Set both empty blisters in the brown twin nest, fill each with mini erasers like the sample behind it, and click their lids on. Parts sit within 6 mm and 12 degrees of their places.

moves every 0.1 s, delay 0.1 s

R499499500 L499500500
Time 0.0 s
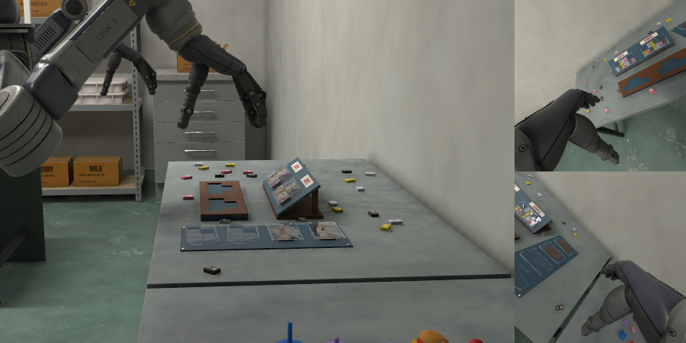C511 R484535549500600500596500530096t515488623i521606624m504606625r487607622l472604602e421531493 L418538718500600500404500470096t515512623i521394624m504394625r487393622l472396602e336537727

B502504496
B508514488
R499500501 B516527476
B523538467
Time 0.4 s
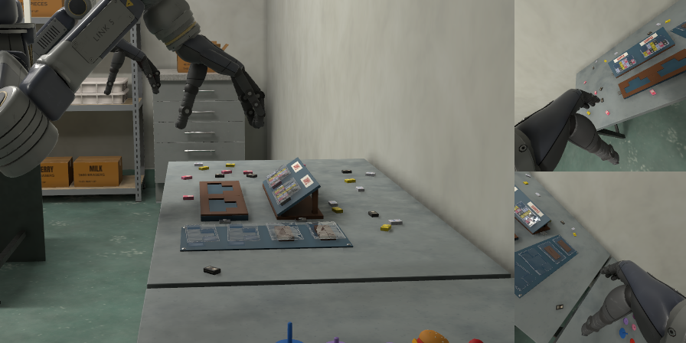C511 R484535549500600501596500527096t515488623i521606624m504606625r487607622l472604602e420531495 L421537719500600501404500473096t515512623i521394624m504394625r487393622l472396602e338537730

B528545461
B529546460
L500499499 B526542462
B521534468
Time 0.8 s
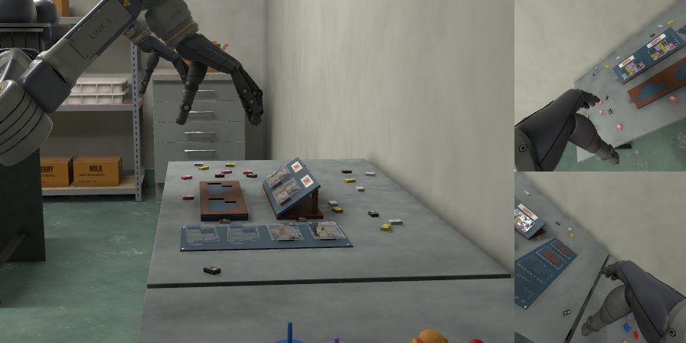C511 R483535559500600500599500516096t515488623i521606624m504606625r487607622l472604602e413531510 L442538735500600499401500485096t515512623i521394624m504394625r487393622l472396602e359537753

B515524478
B507511490
hold
hold
